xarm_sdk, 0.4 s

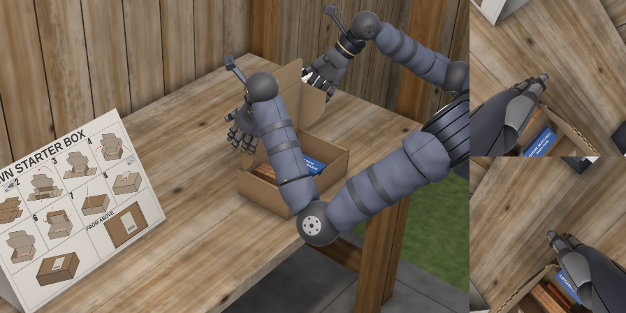R 590 70 237, 12 90 -43, 43 -43 -79, 29, tips 55 104 75, 27 143 97, 4 153 102, -18 145 97, -40 124 83. L 573 236 237, 29 -86 -42, -35 -50 79, 30, tips 56 -104 74, 27 -144 97, 4 -153 102, -17 -141 102, -40 -125 83. Base. Camera -476 1336 1180, 59 -57 -58, -69 -72 1
right.set_servo_cartesian([589.9, 70.1, 236.7, -118.3, -26.2, 5.8])
right.set_gripper_position(261)
right.move_thumb(55.4, 103.8, 74.9)
right.move_index(26.8, 143.1, 96.8)
right.move_middle(4.4, 153.4, 102.1)
right.move_ring(-17.7, 144.6, 97.1)
right.move_little(-39.8, 124.4, 83.4)
left.set_servo_cartesian([573.3, 235.9, 237.5, 117.9, -26.4, 5.5])
left.set_gripper_position(262)
left.move_thumb(55.9, -104.0, 74.2)
left.move_index(26.9, -143.8, 96.9)
left.move_middle(4.3, -153.4, 102.0)
left.move_ring(-16.9, -141.1, 102.3)
left.move_little(-40.1, -124.5, 83.2)
base.move(0.0, 0.0, 0.0)

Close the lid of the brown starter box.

right.set_servo_cartesian([584.2, 89.7, 236.3, -118.3, -26.1, 5.3])
right.set_gripper_position(259)
right.move_thumb(55.4, 104.1, 75.0)
right.move_middle(4.5, 153.4, 102.2)
right.move_ring(-17.8, 144.6, 97.1)
right.move_little(-39.8, 122.5, 86.4)
left.set_servo_cartesian([571.5, 217.0, 237.1, 117.9, -26.1, 6.1])
left.set_gripper_position(263)
left.move_thumb(55.7, -104.1, 74.2)
left.move_index(27.0, -143.8, 97.0)
left.move_middle(4.3, -153.5, 101.9)
left.move_ring(-17.1, -144.2, 98.2)
left.move_little(-40.0, -121.7, 86.0)
base.move(0.1, 0.0, 0.0)
